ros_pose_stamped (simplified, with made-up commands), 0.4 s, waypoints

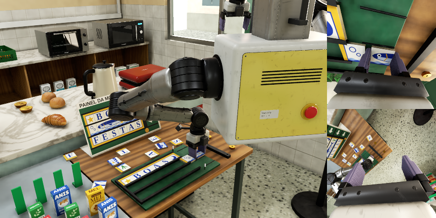R 508 -60 544, 21 0 -98, 0 -100 0, 94. L 343 126 26, 0 0 -100, 57 -82 0, 49. Base. Camera -724 388 697, 92 -10 -39, -12 -99 -2
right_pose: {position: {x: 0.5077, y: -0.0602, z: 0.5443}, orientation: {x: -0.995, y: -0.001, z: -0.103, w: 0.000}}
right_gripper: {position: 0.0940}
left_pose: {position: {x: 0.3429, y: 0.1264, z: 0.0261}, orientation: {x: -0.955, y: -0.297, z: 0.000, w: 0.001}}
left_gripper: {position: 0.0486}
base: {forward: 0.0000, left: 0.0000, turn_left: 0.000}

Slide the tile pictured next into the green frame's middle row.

right_pose: {position: {x: 0.5071, y: -0.0597, z: 0.5440}, orientation: {x: -0.995, y: -0.001, z: -0.103, w: 0.000}}
left_pose: {position: {x: 0.3176, y: 0.1622, z: 0.0249}, orientation: {x: -0.955, y: -0.296, z: 0.002, w: 0.001}}
left_gripper: {position: 0.0636}
base: {forward: 0.0000, left: -0.0001, turn_left: 0.000}
